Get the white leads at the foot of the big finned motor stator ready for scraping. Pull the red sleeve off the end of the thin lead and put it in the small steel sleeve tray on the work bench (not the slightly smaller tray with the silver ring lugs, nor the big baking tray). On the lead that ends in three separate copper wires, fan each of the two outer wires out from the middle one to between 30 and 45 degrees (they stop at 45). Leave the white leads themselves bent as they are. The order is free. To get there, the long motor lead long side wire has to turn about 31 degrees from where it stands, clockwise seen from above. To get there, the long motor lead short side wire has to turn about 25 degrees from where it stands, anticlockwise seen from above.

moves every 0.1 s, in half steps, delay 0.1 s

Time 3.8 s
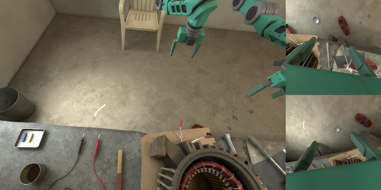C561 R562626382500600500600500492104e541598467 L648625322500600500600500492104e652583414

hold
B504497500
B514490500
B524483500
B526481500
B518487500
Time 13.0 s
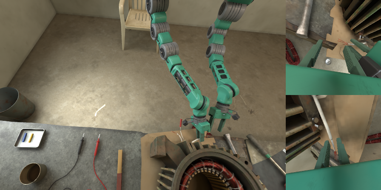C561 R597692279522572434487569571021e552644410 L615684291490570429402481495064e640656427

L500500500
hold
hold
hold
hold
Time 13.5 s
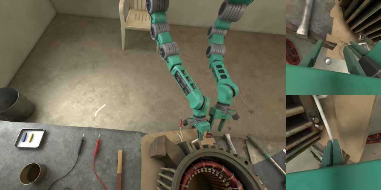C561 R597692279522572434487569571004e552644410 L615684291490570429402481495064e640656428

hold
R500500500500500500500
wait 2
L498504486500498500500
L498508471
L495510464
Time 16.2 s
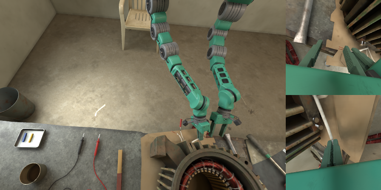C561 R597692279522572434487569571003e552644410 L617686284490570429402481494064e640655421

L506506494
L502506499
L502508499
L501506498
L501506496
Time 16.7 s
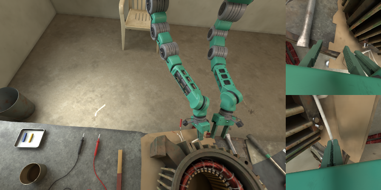C561 R597692279522572434487569571003e552644410 L620687283490570429402481494064e640655420

L500506492
L498506488
L498506486
L495504485
L495502485
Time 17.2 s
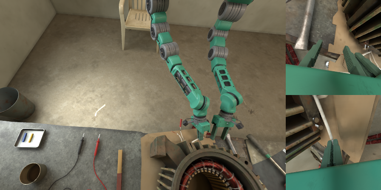C561 R597693279521572434486569571003e552644410 L619688280490570429402480494064e640654418

L494502487
L496502493
hold
L501496502
L501488504
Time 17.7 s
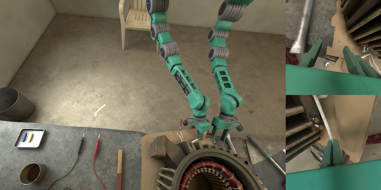C561 R597692279521572434487569571003e552644410 L619688278490570429402481494064e640653416

L502476514
L501468525
L499470546
L498478563
L497480574
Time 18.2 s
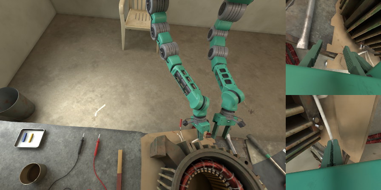C561 R597692279522572434487569571003e552644410 L619683283490570429402481494064e640654420

Re500502500 L499480571e507512563
L499486546
hold
hold
L499500498
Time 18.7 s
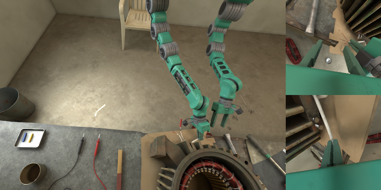C561 R597692279522572434487569571003e552644410 L619679297490570429402481494064e641657432

hold
hold
R500500500500500500515
hold
hold
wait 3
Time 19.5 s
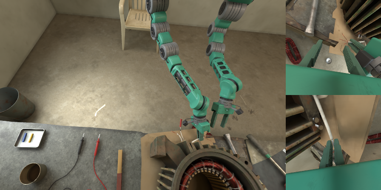C561 R597692279522572434487569571012e552644410 L618679296490570429402481494064e641657432

hold
hold
R499496504 L502496506500500500540
R493474525 L515476529
R485450548501500502510 L530454556
R481444560501498504500 L537440574
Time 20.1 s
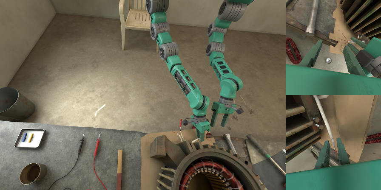C561 R596691280522572434487569571021e551646412 L619678298490570429402481494064e642657434

R479454554502492508500 L538440578
R474468544504478520500 L539436574
R467476537508464533500 L537440566e511508545
R462486534510456541500 L524462545
R462492533511454543500
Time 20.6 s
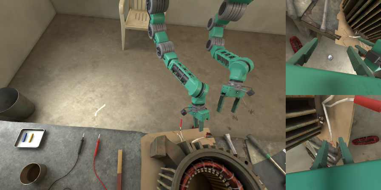C561 R590680293521576439469565570031e547651420 L629662316490569429402481494097e645658447

R461496531510456541500 L501498502
R461496529510456541500
R461496529510454541500
R461498529511454543500 L500502500
R460496527509454543500
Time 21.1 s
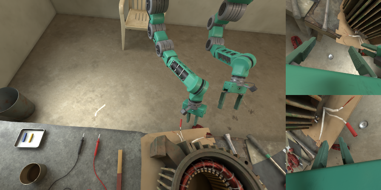C561 R581678301513587452425540553031e546646419 L630660319490570429402481494104e646658448

R460496527511454543500
R460496527510454541500
R461494524510458539500
R476496516506472525500
R490498507
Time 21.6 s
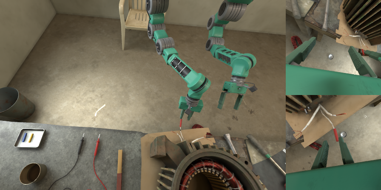C561 R570677308497592462402505519031e546642420 L630661319490570429402481494104e645658448

R498500501 L500500500
Re500480500
hold
hold
hold
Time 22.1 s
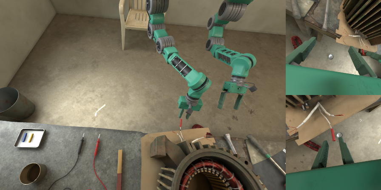C561 R569677308495593463401500514031e546641420 L630661319490570429402481494104e645658448

R498534488e500500492
R498564473
R496574472
R497548478
R499524490
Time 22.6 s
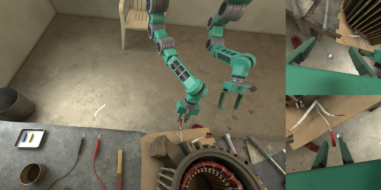C561 R569687305495593463401500514031e546642418 L630661319490570429402481494104e645658448

hold
R500500500
R500500500500502500477
hold
hold
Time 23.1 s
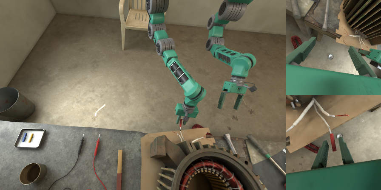C561 R568690303494593463401500515031e546642417 L630661319490570429402481494104e645658448

hold
hold
hold
hold
hold
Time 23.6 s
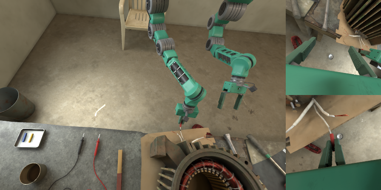C561 R569690303494593463401500515010e546642417 L630661319490570429402481494104e645658448

R501500502500500500497
R502494512
R504488526
R507482544
R507476556
R494466556
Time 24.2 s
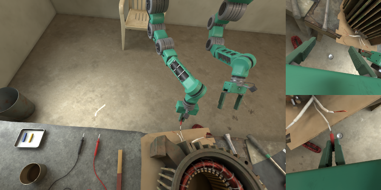C561 R569688308494593463401500515009e545644421 L630661319490570429402481494104e646658448

R476458545
R446448523
R420444499
R404452475496502501500
R404470458492502502500
